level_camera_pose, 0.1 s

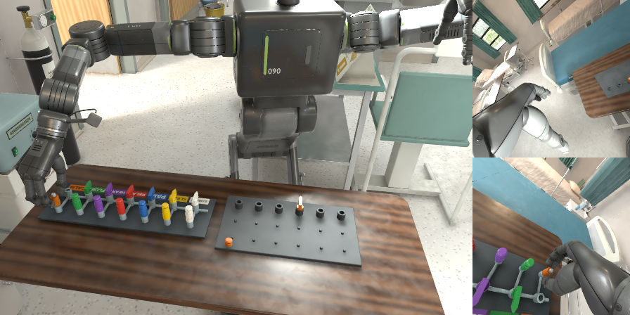R -408 552 636, 0 100 0, -36 0 -93, 22, tips 15 28 124, 23 66 125, 7 66 125, -10 40 66, -22 39 60. L 440 250 743, 0 100 0, -9 0 100, 96, tips 15 12 123, 21 -106 124, 4 -106 125, -13 -107 122, -28 -104 102. Base. Camera 1476, 0 57 82, 100 0 0
R398638409500600500464500407022t500500500i500500500m500500500r500500500l500500500 L610562436500600500491500600096t500500500i500500500m500500500r500500500l500500500 B500500500

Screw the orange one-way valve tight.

R398638409500600500465499406023t499499500
